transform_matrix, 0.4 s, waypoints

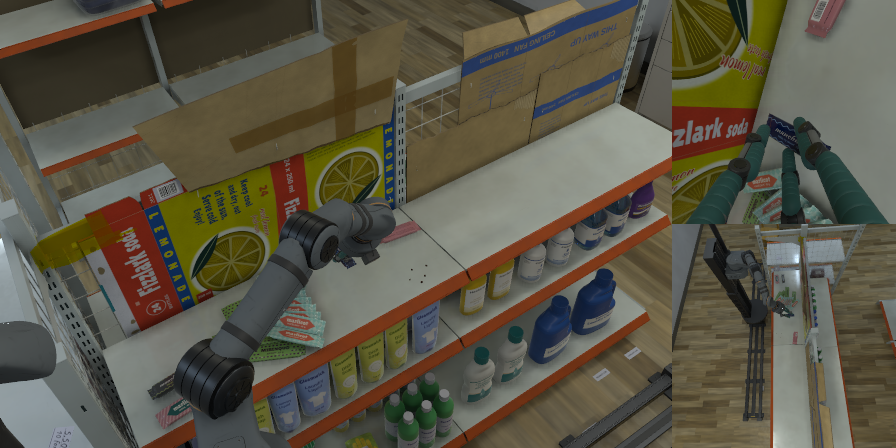R 565 -481 95, 57 0 -82, -41 -87 -28, 36. Base. Camera -404 25 1227, 65 -33 -69, -52 -85 -7
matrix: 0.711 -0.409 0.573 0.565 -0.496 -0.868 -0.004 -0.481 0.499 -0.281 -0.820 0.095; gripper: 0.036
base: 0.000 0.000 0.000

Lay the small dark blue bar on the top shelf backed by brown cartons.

matrix: 0.717 -0.403 0.569 0.566 -0.492 -0.871 0.003 -0.482 0.495 -0.282 -0.822 0.095; gripper: 0.035
base: 0.000 -0.043 0.000
